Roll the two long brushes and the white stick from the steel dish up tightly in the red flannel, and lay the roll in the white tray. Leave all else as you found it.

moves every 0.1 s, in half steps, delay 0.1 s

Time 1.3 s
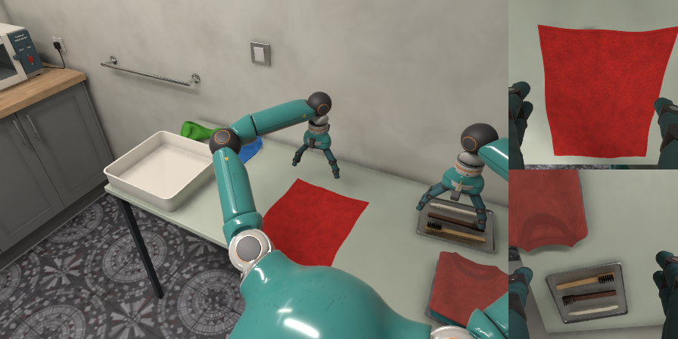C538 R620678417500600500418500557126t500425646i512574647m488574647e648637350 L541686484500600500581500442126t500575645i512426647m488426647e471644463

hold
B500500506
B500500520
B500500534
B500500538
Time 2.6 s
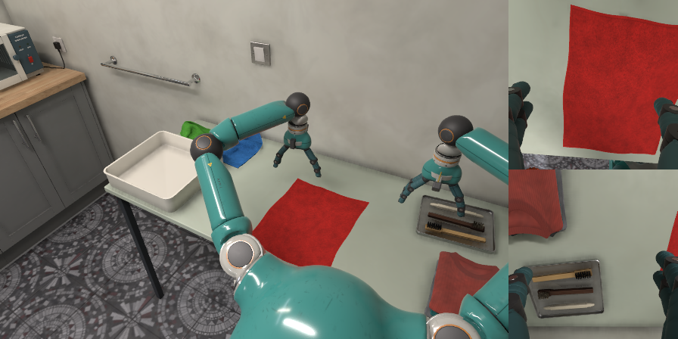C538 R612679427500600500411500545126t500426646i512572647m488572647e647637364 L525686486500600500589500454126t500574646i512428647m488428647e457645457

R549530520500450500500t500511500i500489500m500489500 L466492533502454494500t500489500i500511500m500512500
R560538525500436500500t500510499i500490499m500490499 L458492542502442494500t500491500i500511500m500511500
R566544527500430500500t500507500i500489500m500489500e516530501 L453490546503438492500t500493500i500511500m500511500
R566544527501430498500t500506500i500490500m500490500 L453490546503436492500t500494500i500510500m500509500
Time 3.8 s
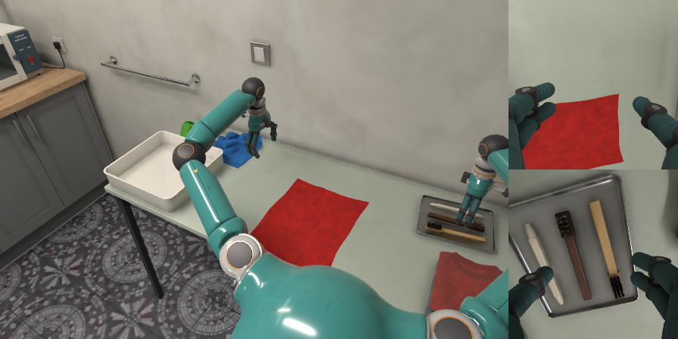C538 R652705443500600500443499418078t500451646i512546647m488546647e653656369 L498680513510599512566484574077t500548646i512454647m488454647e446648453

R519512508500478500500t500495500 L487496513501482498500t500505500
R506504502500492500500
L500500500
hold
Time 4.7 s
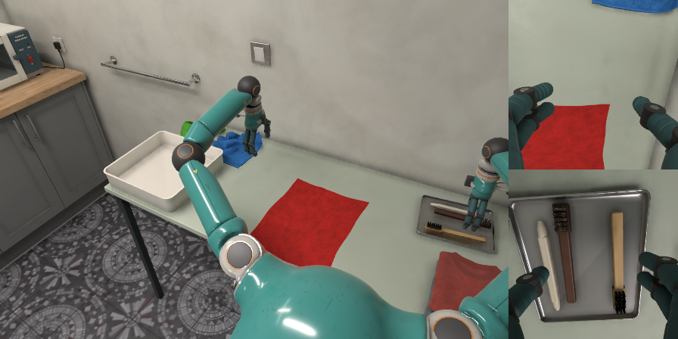C538 R655708444500600500455500410099t500442646i512557647m488557647e653659371 L496680516510599514556483581085t500552646i512450647m488450647e445648453

R490526505
R491524503
R491524503500502500500
R490524505
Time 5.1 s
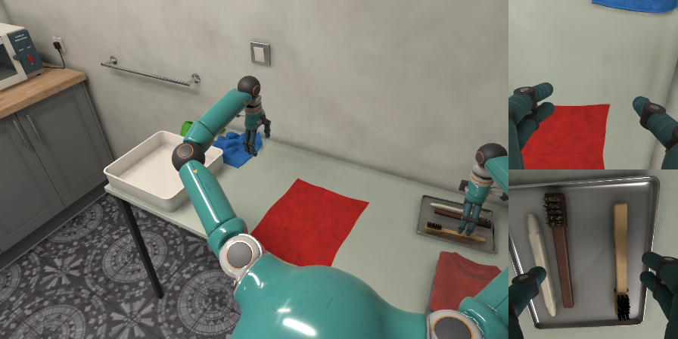C538 R652714445500600500455500411102t500440646i512559647m488559647e654661371 L496680516510599514556483581085t500552646i512450647m488450647e445648453

R492524505
R496524502
R499524502
R500524500
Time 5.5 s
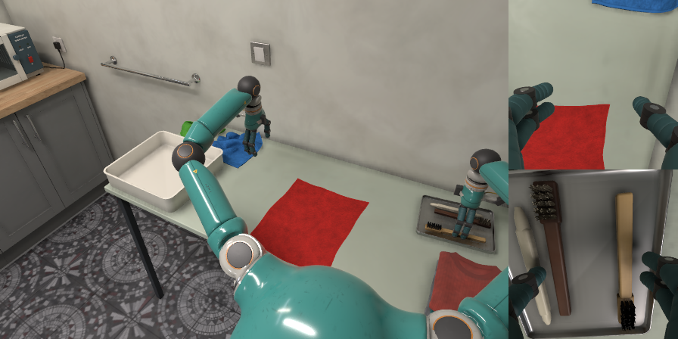C538 R651719446500600500455500411102t500440646i512559647m488559647e654663372 L496679516510599514556483581085t500552646i512450647m488450647e445648453

R501528498
R501530498
R501530498
hold
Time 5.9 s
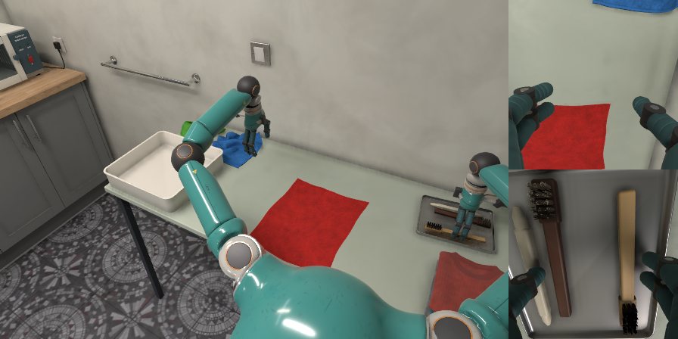C538 R651720446502600504454504411103t500439645i512559647m488559647e655664370 L496679515510598514556483581085t500552646i512450647m488450647e445648453

Rt500500501
hold
R502524501t500502501
R500508500t500506501i500498500m500498500
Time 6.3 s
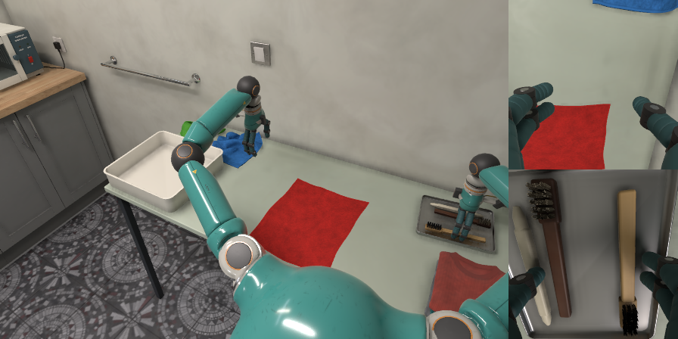C538 R651720446502600505454505411103t500439645i512559647m488559647e655664370 L495679515510598514556483581085t500552646i512450647m488450647e445648453

R501494498t500512502i500494501m500494501e490490512
R499490497t500518501i500489501m500489501
R497494493t500516501i500489501m500489501
R498502496t500492499i500504499m500504499
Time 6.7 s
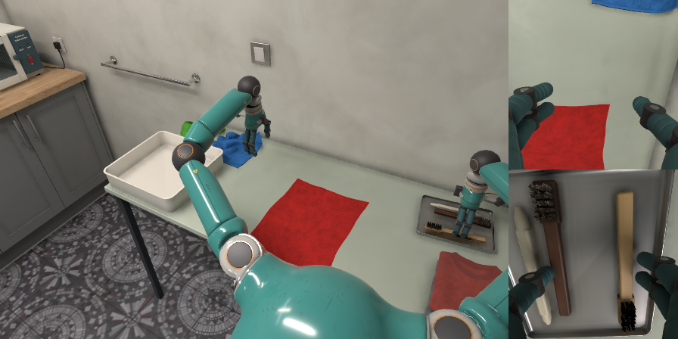C538 R651718446500600500455501411079t500455646i512550648m488550648e654662371 L496680516510599514556483581085t500552646i512450647m488450647e445648453

R500508500
R502510501
R502508501t500494499
R502508504t500496500
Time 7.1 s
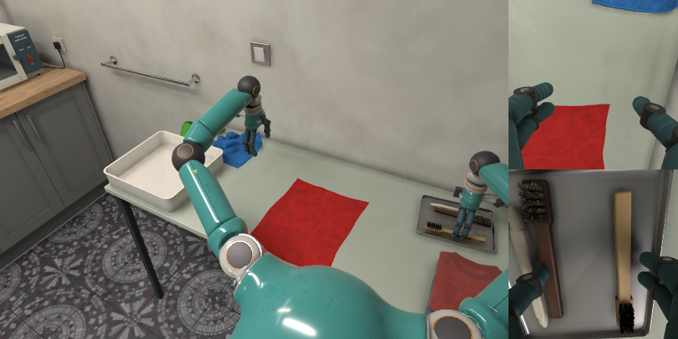C538 R651720446500600500455500411097t500443646i512557647m488557647e654663371 L496679516510599514556483581085t500552646i512450647m488450647e445648453

R504510505t500496499
R502512504
R502516501
R500518500t500497500
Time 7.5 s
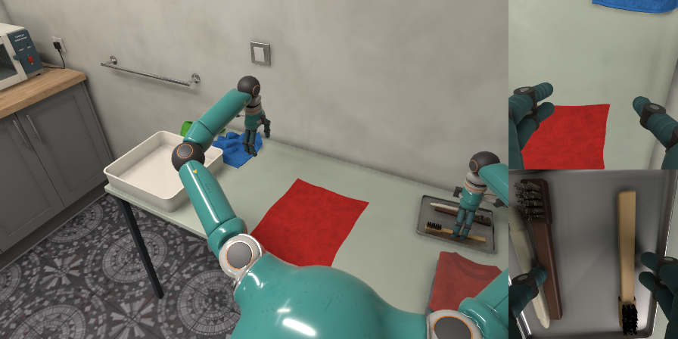C538 R651720446500600501455501411100t500441645i512558647m488558647e654663371 L496679515510598514556483581085t500552646i512450647m488450647e445648453

R500518500
hold
Rt500498501
hold
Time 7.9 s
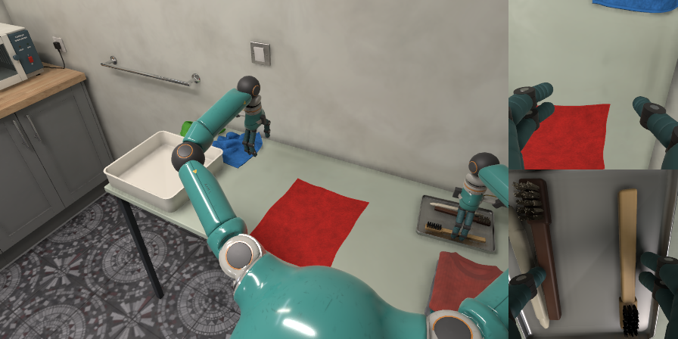C538 R651720446501600502454502411101t500440645i512558647m488558647e654663371 L496679515510598514556483581085t500552646i512450647m488450647e445648453

hold
R502508497t500509501i500492500m500492500
R499502494t500512501i500488500m500488500
R497500493t500512500
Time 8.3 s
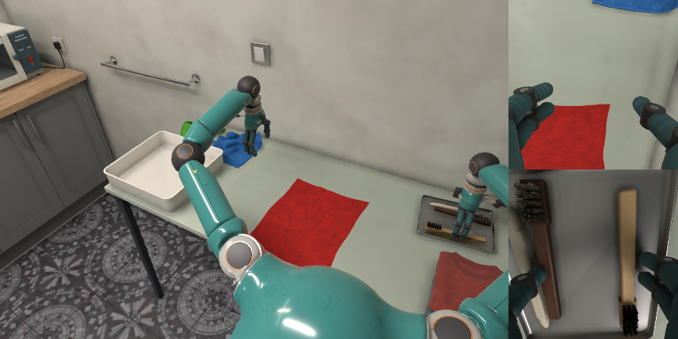C538 R651720446501600502455502411096t500442645i512554647m488554647e654663371 L496680515510599514556483581085t500552646i512450647m488450647e445648453

R497502491t500510500i500495500m500495500
R497504491t500500501i500498500m500498500
R497504491t500509501i500490500m500490500
R497504493t500523498i500480498m500480498
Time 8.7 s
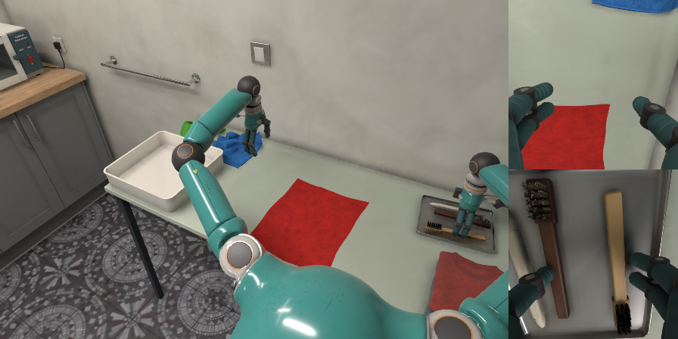C538 R650720445500600501455501411080t500448646i512545647m488545647e655663370 L496679516510599514556483581085t500552646i512450647m488450647e445648453

R497506493t500535494i500474496m500474496
R497506493t500498499i500507500m500507500
R497502493t500484501
R498496496t500475502
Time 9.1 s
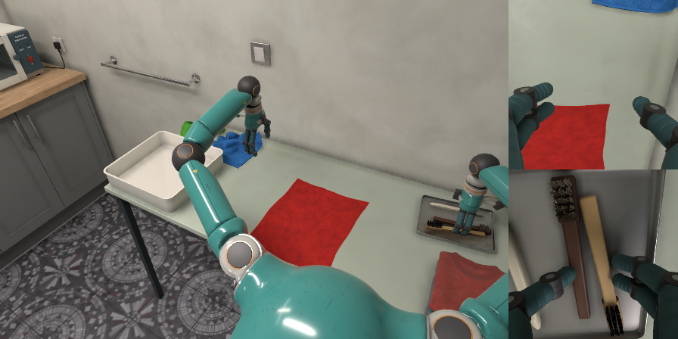C538 R650720444500600500455500411048t500467644i512533646m488533646e655663369 L496680516510599514556483581085t500552646i512450647m488450647e445648453

R498492499t500489500
R500492500t500499500
hold
hold
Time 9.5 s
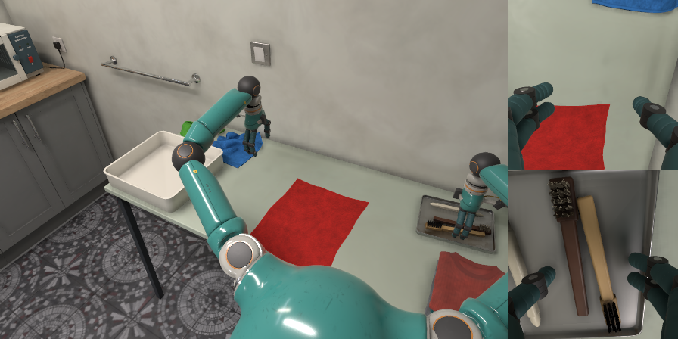C538 R649719443500600500455500411076t500452645i512545646m488545646e655663369 L496680516510599514556483581085t500552646i512450647m488450647e445648453

hold
R502504501500498500500t500506500i500495500m500495500
R502508504500494500500
R502514504500490500500t500505500i500495500m500495500
R502518504500490500500t500504500i500497500m500497500
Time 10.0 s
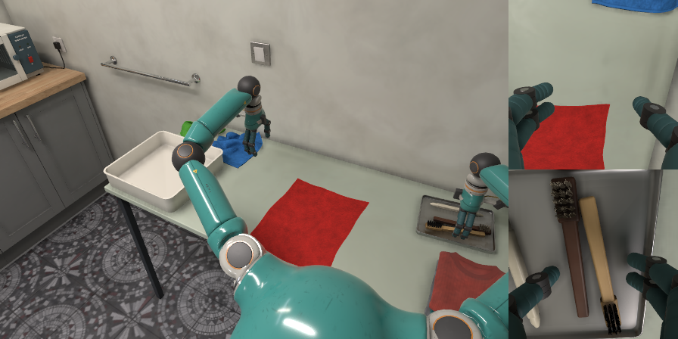C538 R650720444500600500456500410069t500456645i512542646m488542646e655663369 L496680516510599514556483581085t500552646i512450647m488450647e445648453

R502516504500492500500t500513499i500491499m500490499
R502510504500494500500t500504500i500496500m500496500
R502510504t500498500i500500501m500500501
R503510502501498498500t500493501
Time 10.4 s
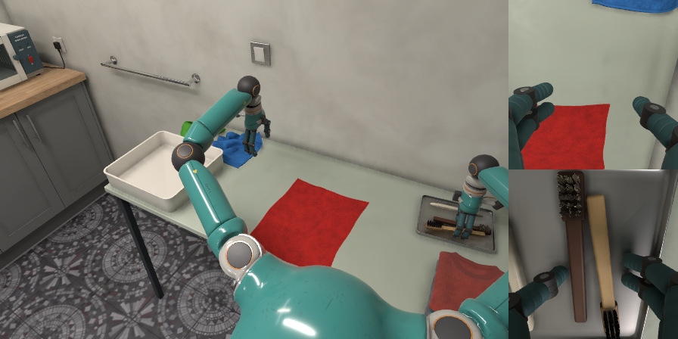C538 R650722444500600499462499407055t500465645i512537646m488537646e655664370 L496679515510598514556483581085t500552646i512450647m488450647e445648453

Rt500494501m500503501
Rt500498500i500502501
Rt500505500i500496501m500496501
R503506499i500495500m500495500
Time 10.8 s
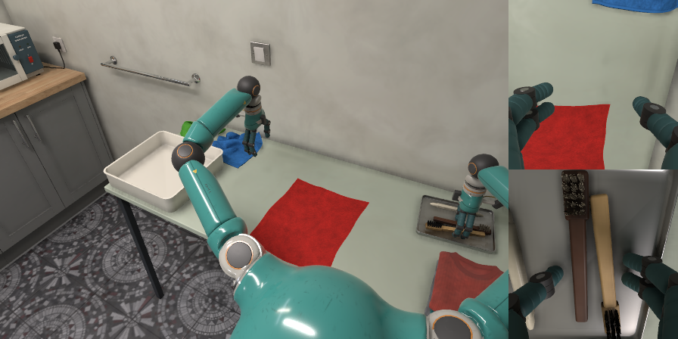C538 R650722445500600499463499407063t500459646i512539646m488538646e655664371 L496680516510599514556483581085t500552646i512450647m488450647e445648453

R503502499t500505500
R502500501t500505500i500495500m500495500
Rt500505500i500495500m500495500
Rt500505500i500495500m500495500
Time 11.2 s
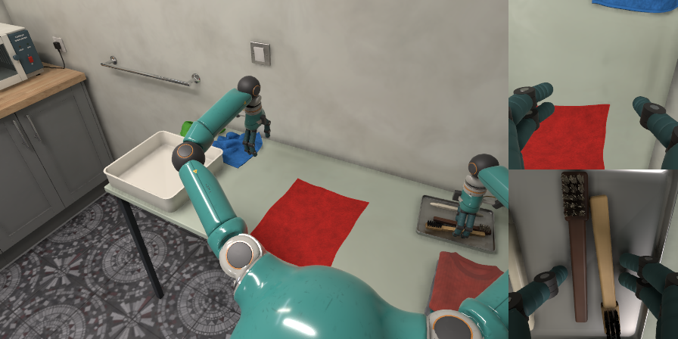C538 R650721445500600499463499407054t500464646i512535647m488535646e655664371 L496680516510599514556483581085t500552646i512450647m488450647e445648453

Rt500505500i500495500m500495500
Rt500505500i500495500m500495500
Rt500506500i500495500m500495500
Rt500506500i500495500m500495500
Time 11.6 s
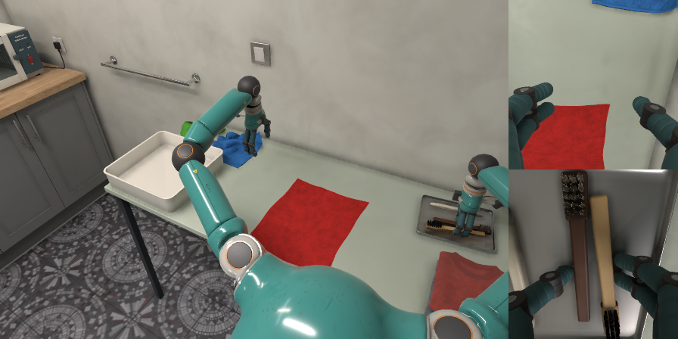C538 R650721445500600500463500407042t500470646i512530647m488530647e655664370 L496680516510599514556483581085t500552646i512450647m488450647e445648453

Rt500506500i500495500m500495500
Rt500506500i500495500m500495500
Rt500501500i500495500m500499500
Rt500504498i500498499m500498499
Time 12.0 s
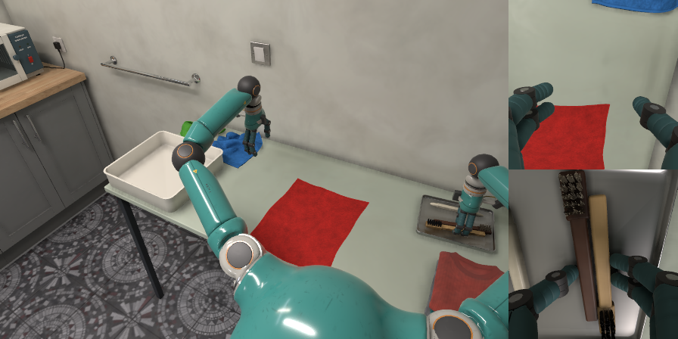C538 R650721445500600500463500407032t500476646i512525647m488526647e655664370 L496680516510599514556483581085t500552646i512450647m488450647e445648453

Rt500508497i500495498m500495498
Rt500512496i500493498m500492498
Rt500512496i500492498m500491498
hold
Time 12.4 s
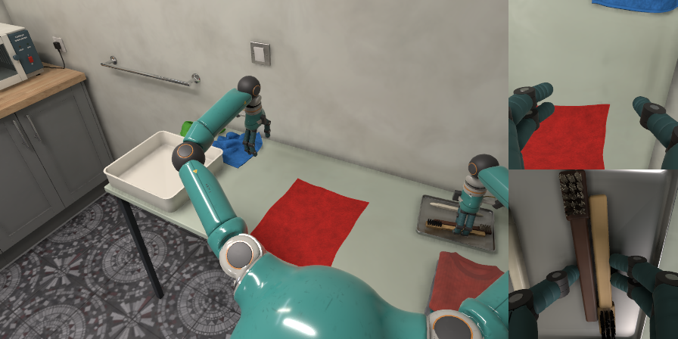C538 R650721445500600500463500407031t500477645i512524646m488525646e655664370 L496680516510599514556483581085t500552646i512450647m488450647e445648453

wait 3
Rt500510497
hold
R500496500
R500488500
R494474501
R483464503e492480505
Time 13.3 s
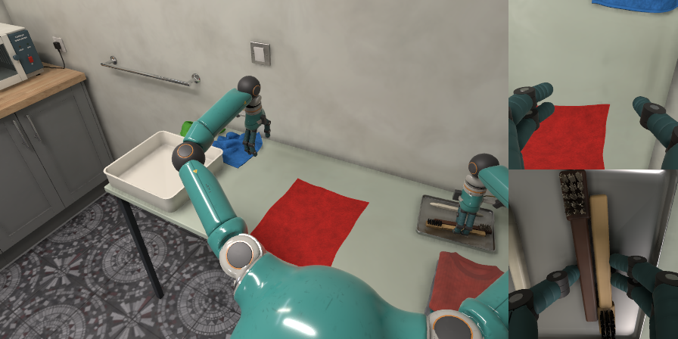C538 R650720445500600500463500407031t500477645i512524646m488525646e655664370 L496680516510599514556483581085t500552646i512450647m488450647e445648453

R467456507e488476507
R450454510500502500500e484474513
R431466515500504500500
R414484518499504502500i500491498
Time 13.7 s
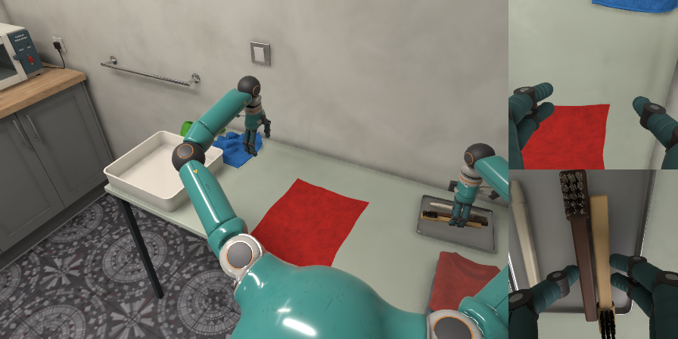C538 R643711446500600500463500407031t500477645i512524646m488525646e652659372 L496680516510599514556483581085t500552646i512450647m488450647e445648453

R405496521499506502500
R399500523500508500500e468492541
R399502523500508500500i500492498e464488541
R399502523500506500500e459490545
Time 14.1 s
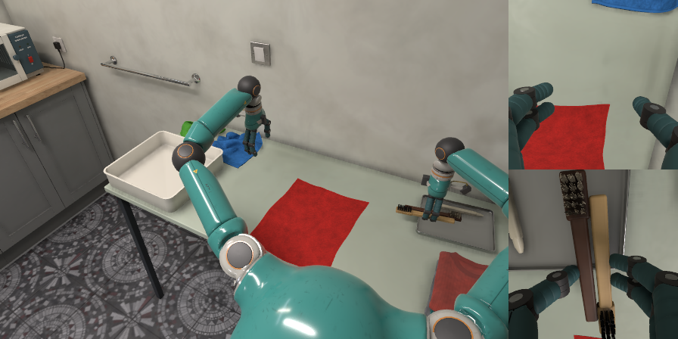C538 R620709451500600500458500409031t500477645i512524646m488525646e644656382 L496679516510599514556483581085t500552646i512450647m488450647e445648453

R399502523500506500500e457496544
R399500523502508501500e453498546
R400502521502508501500e450496544
R400502521499506502500e441496547
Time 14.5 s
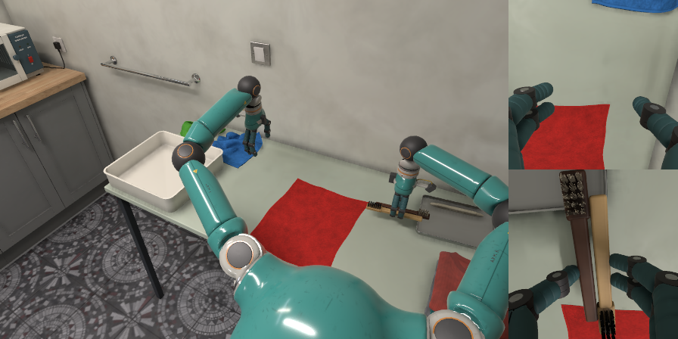C538 R601710455500600500453500411031t500477645i512524646m488525646e637656390 L496680516510599514556483581085t500552646i512450647m488450647e445648453

R399502523499506502500e436494544
R399502523502508501500
R399500523502508501500
R399500523500506500500
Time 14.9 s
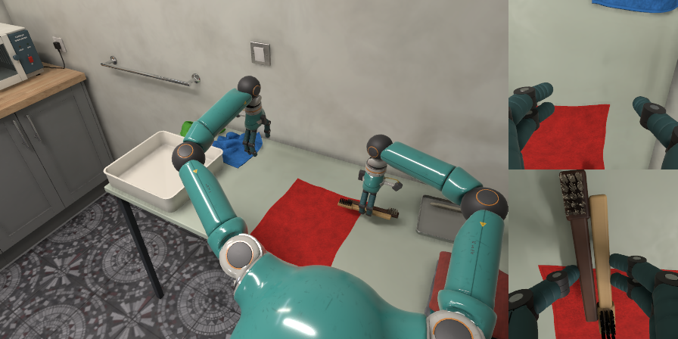C538 R579710460500600500449500414031t500477645i512524646m488525646e623655400 L496680516510599514556483581085t500552646i512450647m488450647e445648453

R400502521500506500500e416498534
R400502521500508500500
R399502523500508500500
R403502520502506501500
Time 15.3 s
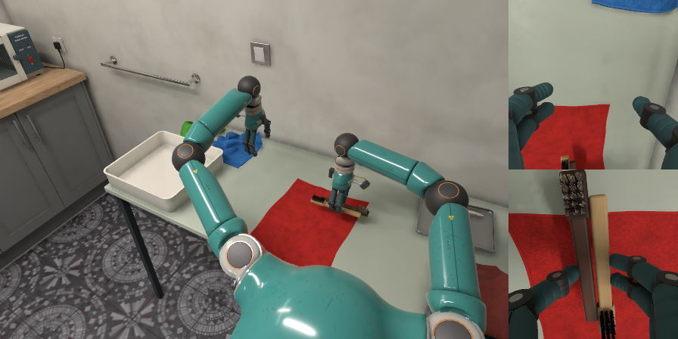C538 R556710465500600500444500417031t500477645i512524646m488525646e604655407 L496680516510599514556483581085t500552646i512450647m488450647e445648453

R423502516502504501500
R447500511500504500500
R475500505
hold
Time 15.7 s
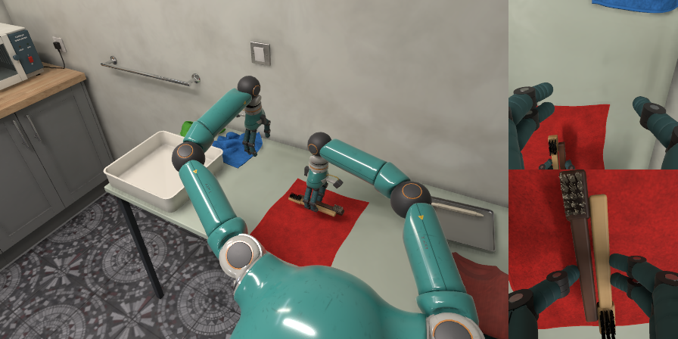C538 R539711468500600499441500419031t500477645i512524646m488525646e586658411 L496680516510599514556483581085t500552646i512450647m488450647e445648453

R500500500
hold
R500500500
hold
hold
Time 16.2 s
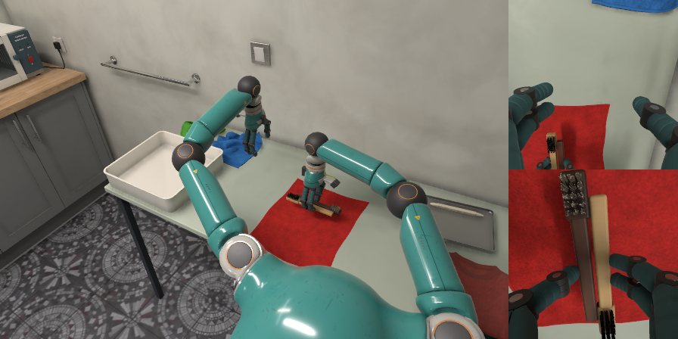C538 R538711468500600500441500420031t500477645i512524646m488525646e585658411 L496680516510599514556483581085t500552646i512450647m488450647e445648453

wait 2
Ri500491497
R500502500
R502510501
R502522501i500492498e504504501
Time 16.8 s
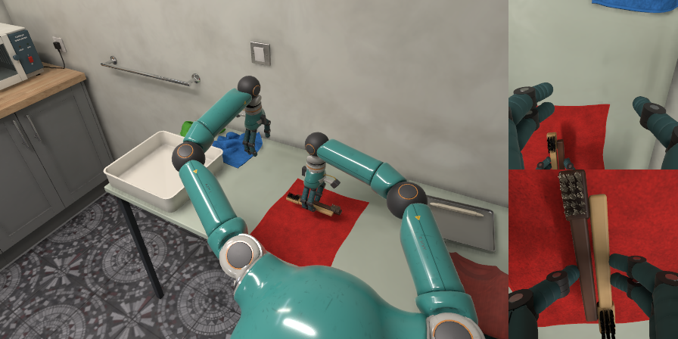C538 R538711468500600500441500420030t500477645i512524646m488525646e585658411 L496680516510599514556483581085t500552646i512450647m488450647e445648453

R502534501
R502540501
R502534501
R502524501
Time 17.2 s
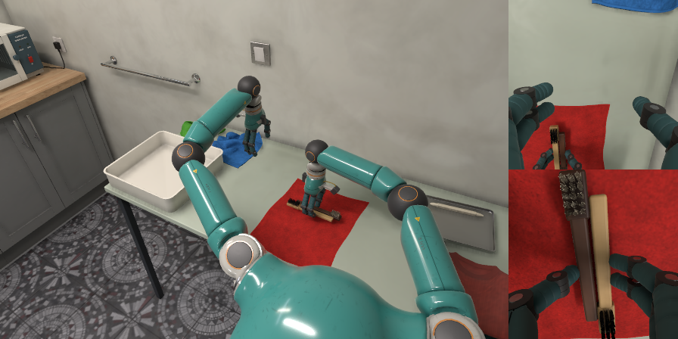C538 R539719469500600499441500420031t500477645i512524646m488525646e586661411 L496680516510599514556483581085t500552646i512450647m488450647e445648453

R500516500
R500510500
hold
hold
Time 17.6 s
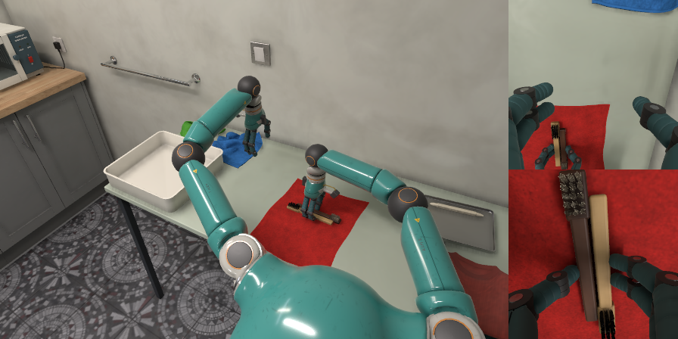C538 R539722469500600499441500420031t500477645i512524646m488525646e587663412 L496680516510599514556483581085t500552646i512450647m488450647e445648453

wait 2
Rt500508498i500493498m500493498
Rt500503499i500497499m500497499
R500498500t500499500i500501500m500501500
Rt500498500i500502500m500502500
Rt500497500i500503500m500503500
